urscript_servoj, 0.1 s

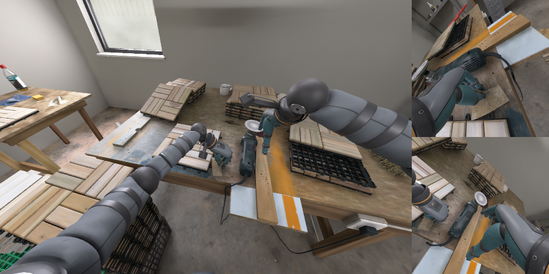R joints 98 35 -80 100 -114 88 -116, 514 -90 241, 0 0 -100, 100 0 0, 96, tips 15 -12 123, 21 106 124, 4 106 125, -13 107 122, -28 104 102. L joints 57 13 -44 53 72 -74 -56, 543 36 20, 0 0 -100, -22 98 0, 0, tips 14 -40 125, 21 -50 126, 5 -48 125, -12 -47 122, -28 -49 109. Torso joints 697. Camera 138 19 547, 73 17 -66, 23 -97 0
servoj([1.7181, 0.6136, -1.3911, 1.7506, -1.9901, 1.5289, -2.0320]) # right
rq_move(0) # right
set_thumb([0.015, -0.012, 0.123]) # right
set_index([0.021, 0.106, 0.124]) # right
set_middle([0.004, 0.106, 0.125]) # right
set_ring([-0.013, 0.107, 0.122]) # right
set_little([-0.028, 0.104, 0.102]) # right
servoj([0.9977, 0.2285, -0.7657, 0.9313, 1.2617, -1.2859, -0.9786]) # left
rq_move(255) # left
set_thumb([0.014, -0.040, 0.125]) # left
set_index([0.021, -0.050, 0.126]) # left
set_middle([0.005, -0.048, 0.125]) # left
set_ring([-0.012, -0.047, 0.122]) # left
set_little([-0.028, -0.049, 0.109]) # left
set_torso([0.697])

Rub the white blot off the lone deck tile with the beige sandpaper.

set_thumb([0.015, -0.008, 0.124]) # right
set_index([0.021, 0.103, 0.125]) # right
set_middle([0.004, 0.102, 0.125]) # right
set_ring([-0.013, 0.103, 0.122]) # right
set_little([-0.028, 0.101, 0.104]) # right
servoj([1.0100, 0.2357, -0.7620, 0.9531, 1.2631, -1.3058, -0.9576]) # left
set_thumb([0.021, -0.080, 0.103]) # left
set_index([0.019, -0.027, 0.114]) # left
set_middle([0.005, -0.038, 0.119]) # left
